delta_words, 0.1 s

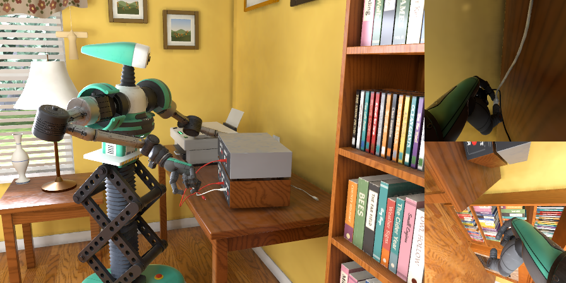R -82 450 1189, 23 74 -64, 94 1 34, 12, tips 17 28 107, 17 66 108, 7 43 75, -10 40 66, -21 39 60. L 297 569 2127, -10 64 76, -99 2 -15, 1, tips 18 -34 106, 19 -57 108, 7 -44 65, -10 -42 57, -21 -40 52. Base. Camera 1380, 0 22 98, 100 0 0

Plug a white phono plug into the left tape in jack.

R right 0t500500500i499500500m500500500r500500500l500500500 L left 2 up 46 away 8 tipaway 4 cw 1 tipleft 1 close 1t501495498i501504498m500499498r500500499l500500499 B500500500
